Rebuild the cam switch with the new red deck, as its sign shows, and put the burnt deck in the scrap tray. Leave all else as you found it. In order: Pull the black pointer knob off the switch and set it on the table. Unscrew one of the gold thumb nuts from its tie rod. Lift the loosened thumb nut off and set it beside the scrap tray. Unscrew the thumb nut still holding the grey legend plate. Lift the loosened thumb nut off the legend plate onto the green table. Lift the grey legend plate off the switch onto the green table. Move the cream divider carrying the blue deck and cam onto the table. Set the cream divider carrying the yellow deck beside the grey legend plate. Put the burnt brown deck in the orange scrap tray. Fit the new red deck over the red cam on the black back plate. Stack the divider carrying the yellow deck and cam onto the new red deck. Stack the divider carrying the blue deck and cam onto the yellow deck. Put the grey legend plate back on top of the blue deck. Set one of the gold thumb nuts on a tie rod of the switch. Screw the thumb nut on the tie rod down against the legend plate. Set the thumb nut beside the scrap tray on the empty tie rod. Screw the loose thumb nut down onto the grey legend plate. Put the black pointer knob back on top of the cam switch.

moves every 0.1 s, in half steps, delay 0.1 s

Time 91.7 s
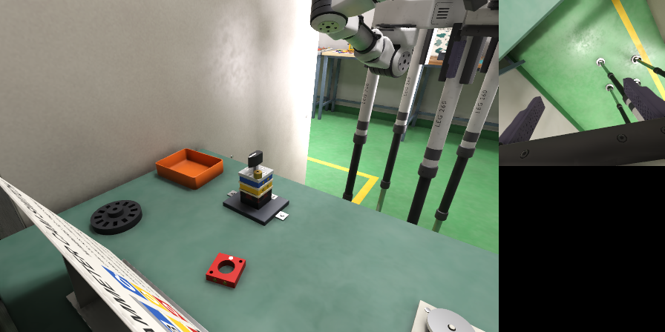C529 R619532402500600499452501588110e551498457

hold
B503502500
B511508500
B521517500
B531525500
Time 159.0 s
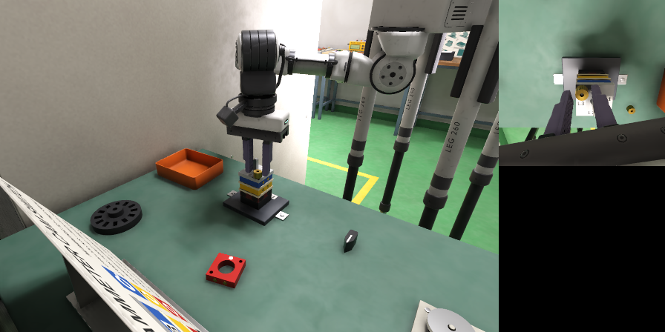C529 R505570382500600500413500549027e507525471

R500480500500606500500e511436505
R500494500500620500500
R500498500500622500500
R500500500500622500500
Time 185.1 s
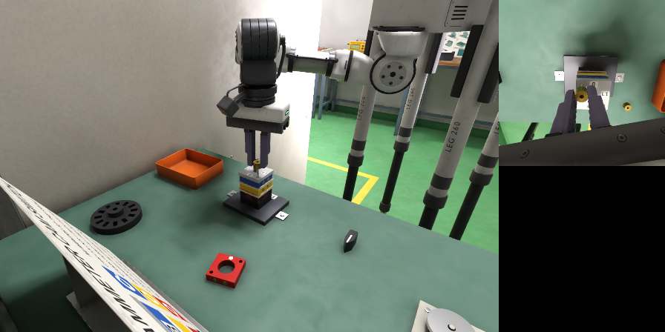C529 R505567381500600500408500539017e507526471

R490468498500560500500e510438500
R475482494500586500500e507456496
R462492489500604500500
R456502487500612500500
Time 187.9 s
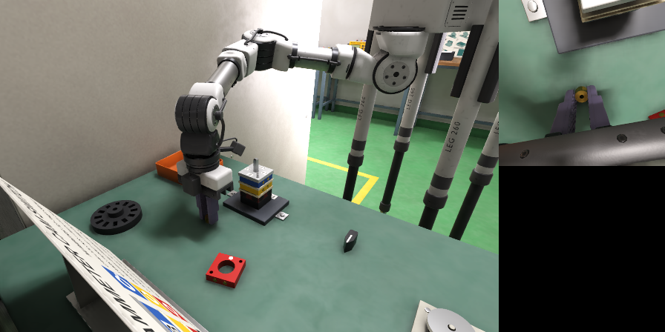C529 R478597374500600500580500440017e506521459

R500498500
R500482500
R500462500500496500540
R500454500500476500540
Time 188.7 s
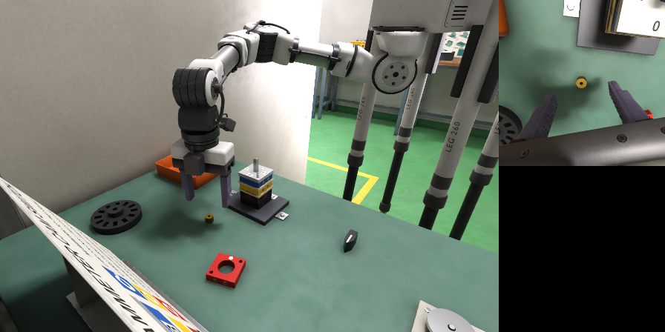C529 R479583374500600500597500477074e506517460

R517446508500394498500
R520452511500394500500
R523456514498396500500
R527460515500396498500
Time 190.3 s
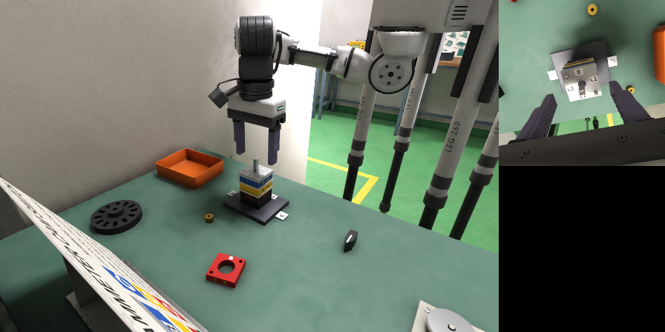C529 R504570388500600500421500562074e509522479

R500538500
R500528500
R500518500
hold
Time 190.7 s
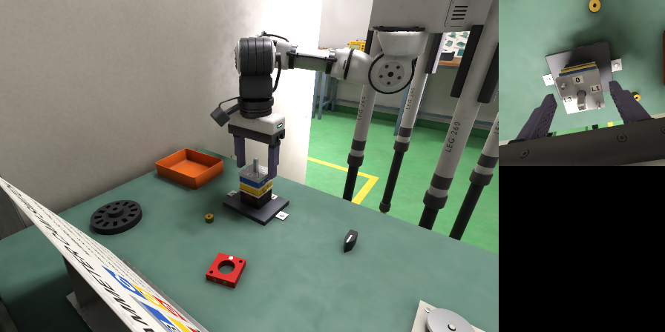C529 R504577388500600500421500561074e509525479

R500502500
R500500500
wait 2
R500502500
R500502498500500500460
R500502498500500500460
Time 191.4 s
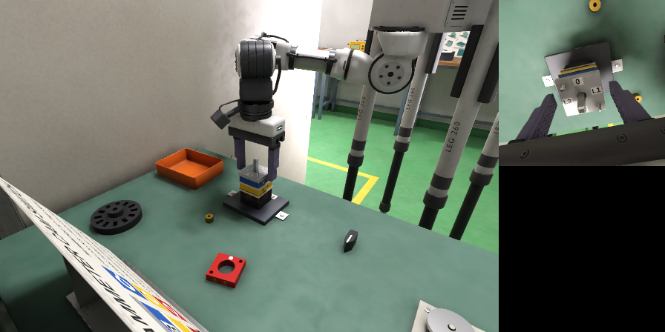C529 R504577388500600500421500561074e509525479

R500500500500500500460
R500500500500502500460
R500500500500500500460
R500500500500500500490
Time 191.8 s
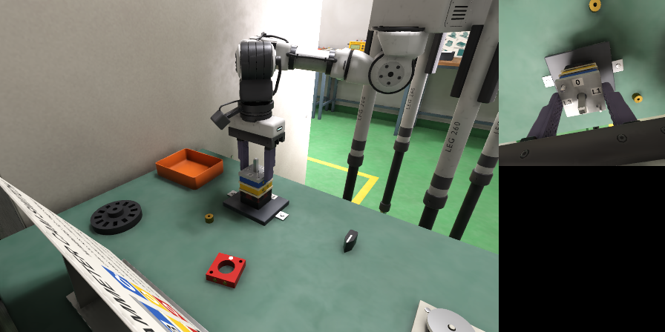C529 R504577388500600500421500562055e509526479

R500496500500500500490
R500480500500500500490
R500462500
R500448500
R500440498
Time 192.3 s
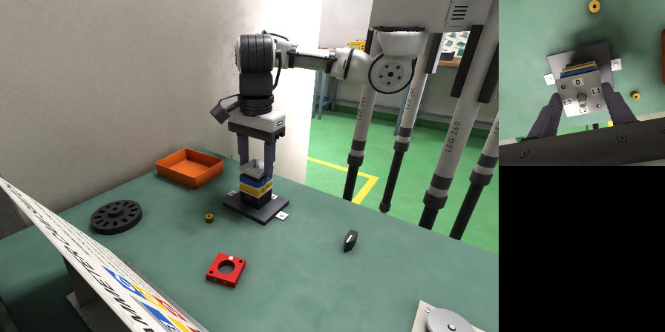C529 R504572388500600500421500562055e509522478

R509448482
R518464459
R531486431
R540506413
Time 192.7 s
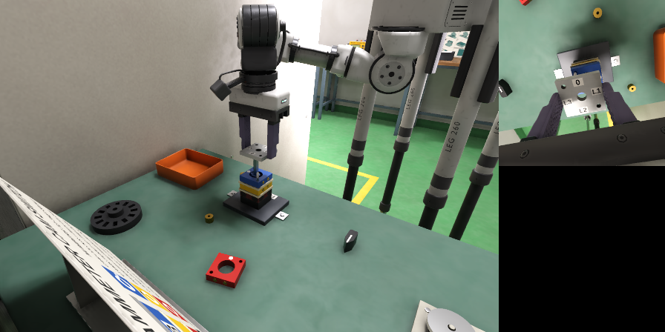C529 R506563384500600500421500562055e509518474

R543524410
R540540413
R535558422
R530574435
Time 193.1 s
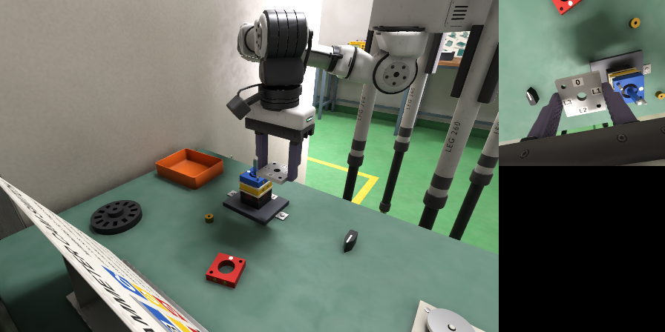C529 R515567366500600500421500562055e506518456

R524588452
R516596467
R509590482
R504576493
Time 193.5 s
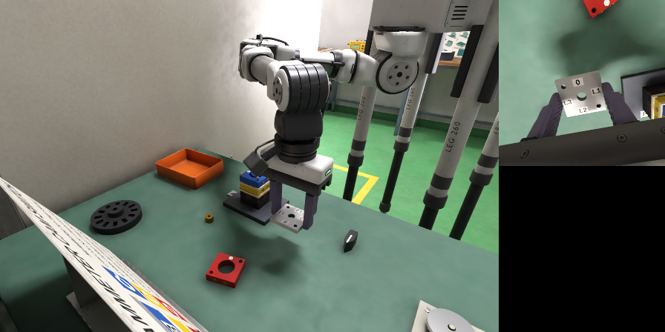C529 R520585355500600500421500562055e505526444

R502552499
R502532500
R500518500
R500510500
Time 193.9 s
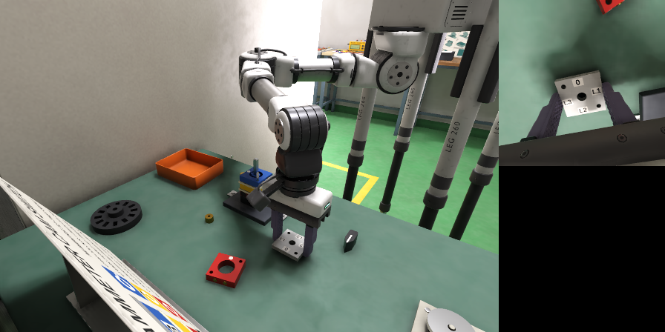C529 R521598354500600500421500562055e505533443

R500504500
hold
hold
R500502500500500500515
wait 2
R500498500
R500482500
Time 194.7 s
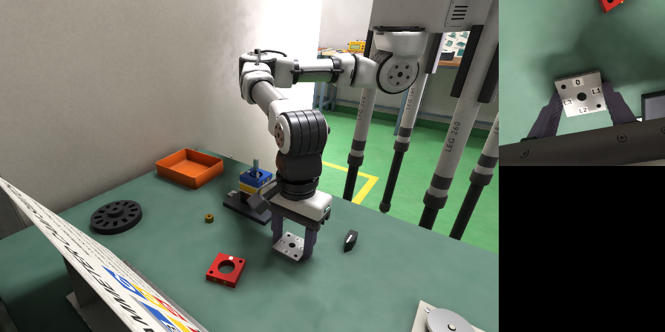C529 R521598354500600500421500562056e505533443

R498460500500500500505
R497434503
R496414509
R491406520e503458521
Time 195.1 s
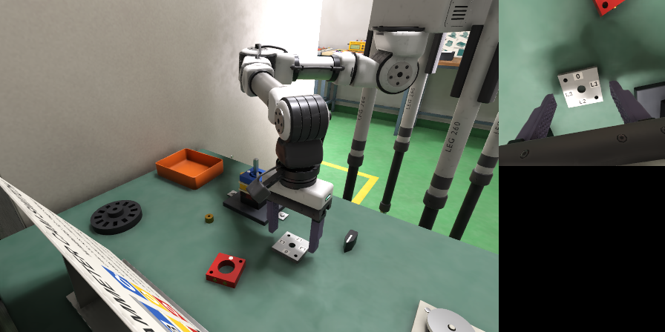C529 R520588354500600500421500562075e505526444

R484408531e503462532
R476420546
R471432559
R465448574
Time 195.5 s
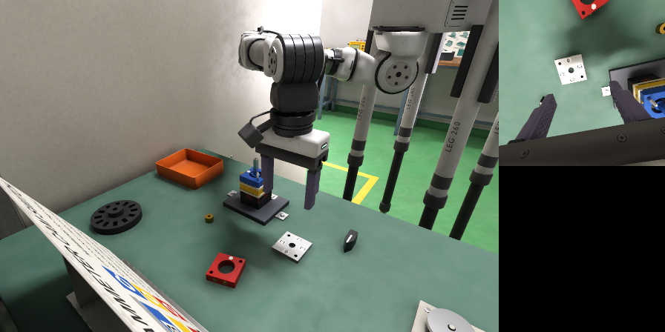C529 R517571360500600500421500562075e505520450

R464464582
R460480587
R461492585
R468510571
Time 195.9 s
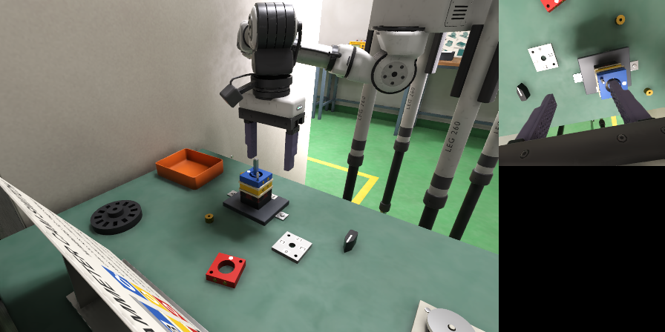C529 R508563379500600500421500562075e508518472

R477528550
R488552526
R496570507
R500568500
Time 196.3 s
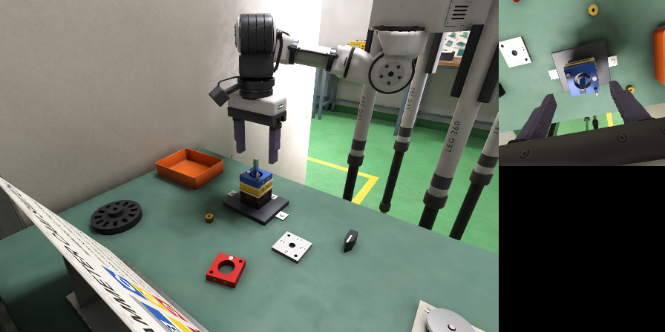C529 R504570388500600500421500561075e509523479

R500554500
R500536500
R500524500
hold
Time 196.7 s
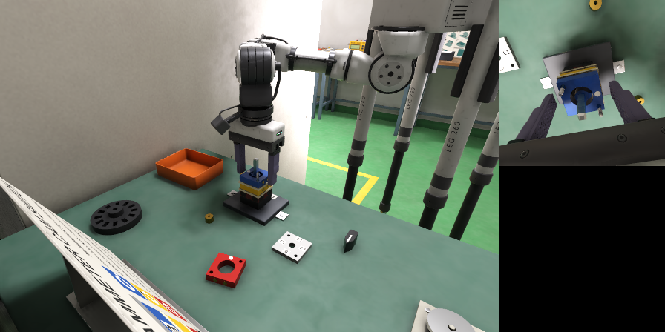C529 R504580388500600500421500561075e509527479

hold
hold
hold
R500502498
R500502498500500500460
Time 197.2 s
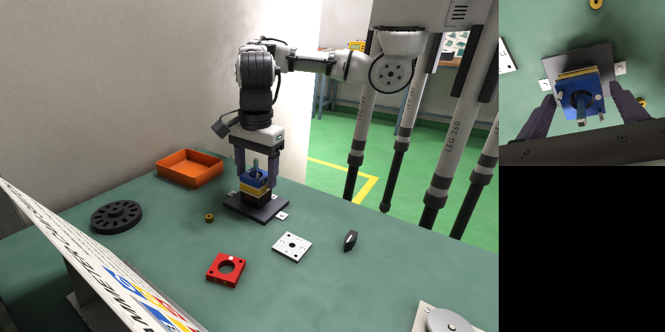C529 R504582388500600500421500561075e509528479

R500502498500500500460
R500500500500500500460
hold
R500500500500500500460
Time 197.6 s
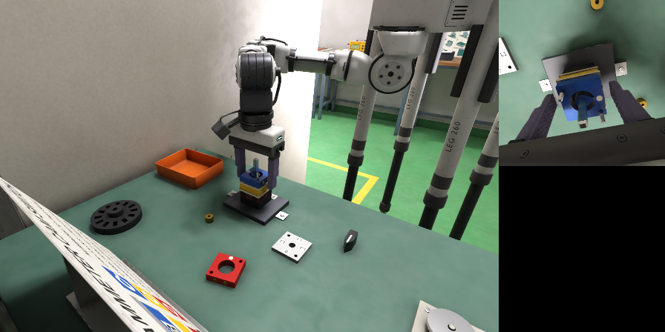C529 R504582388500600500421500561068e508528479

R500500500500500500460
R500498500500500500490
R500486500500500500490
R500472500500500500490
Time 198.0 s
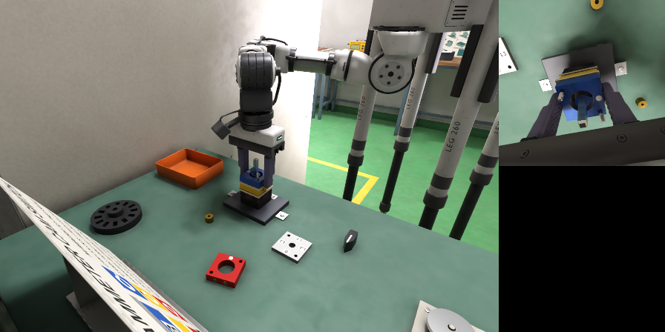C529 R504582388500600500421500561055e509528479

R500456500
R500444500
R500438500
R502440500
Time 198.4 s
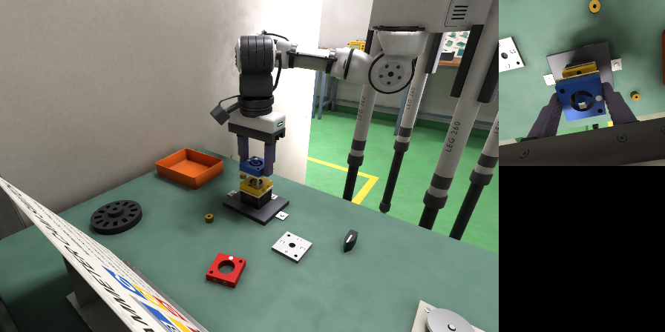C529 R504572388500600500421500561055e509522478

R517452498
R537464493
R567484486
R593502482
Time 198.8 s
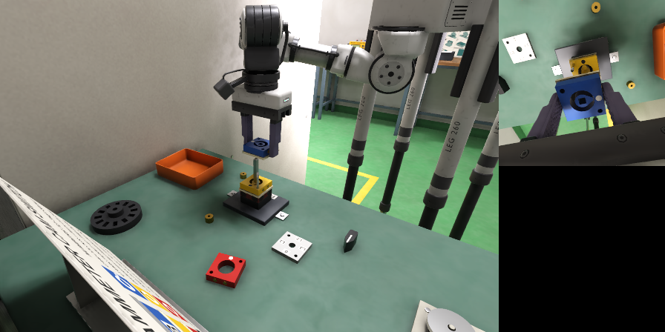C529 R510562387500600500421500562055e509517476

R604522478
R600538479
R589558483
R576576486
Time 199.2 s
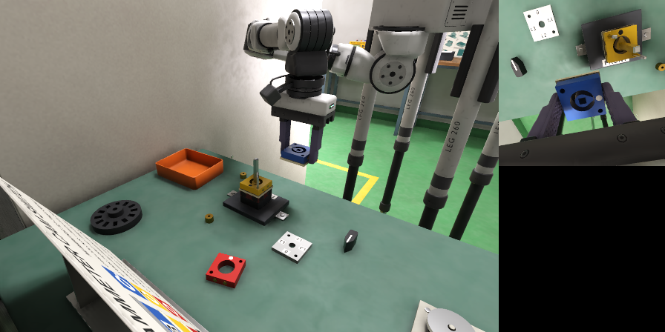C529 R529567384500600500421499561055e508517471

R556590489
R539598491
R522590495
R511572498
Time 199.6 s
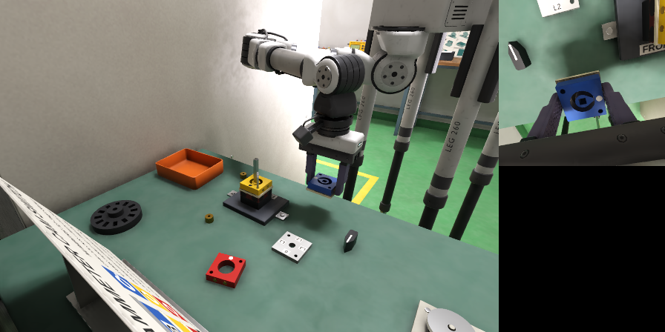C529 R541585381500600501421500562055e506524465

R504548501
R500530500
R498516500
R500508500
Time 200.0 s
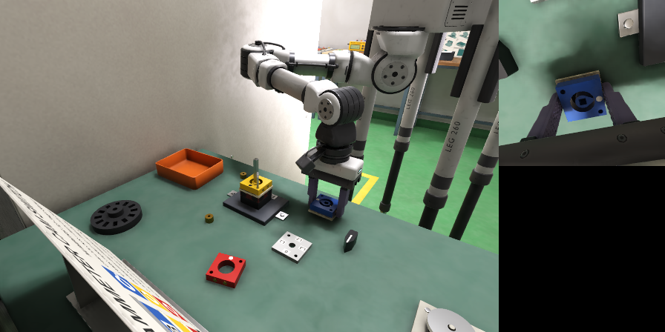C529 R542598381500600500421500562055e505530463

R500504500
R500502500
hold
hold
R500502500
R500504500
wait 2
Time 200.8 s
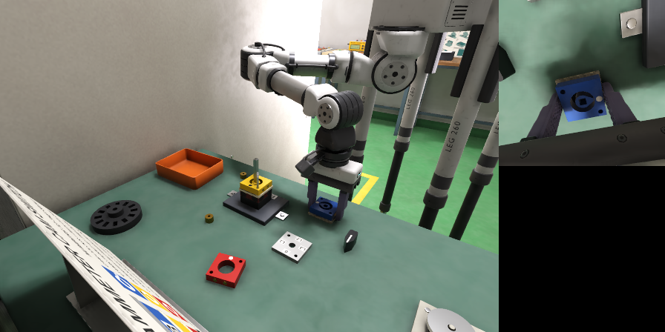C529 R542598381500600500421500562055e505530463

R500502500500500500515
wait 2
R500500500
R500492500
R500482500
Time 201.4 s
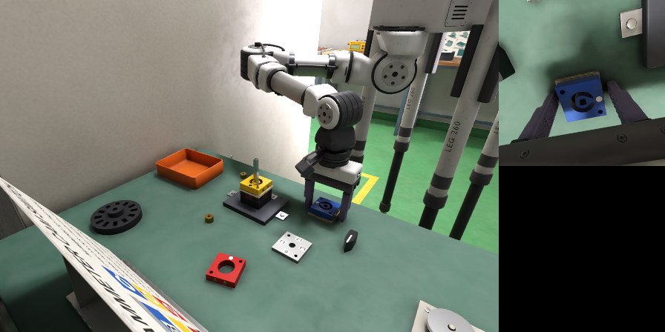C529 R542598381500600500421500562070e505530463

R500468500
R500452500500500500504
R494432501
R489416503e505468512
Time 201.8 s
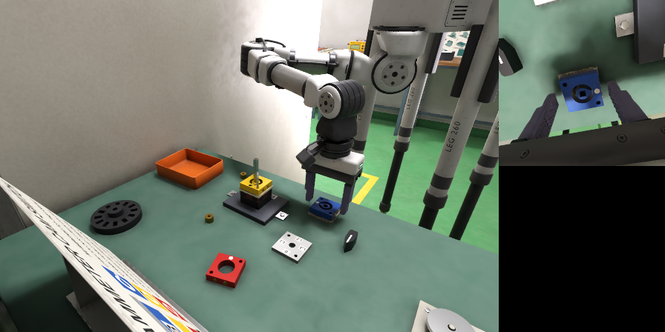C529 R542592381500600500421500562070e505527464

R476410504e508464518
R463412507e509466521
R446424511e510474527
R433438514e510480533
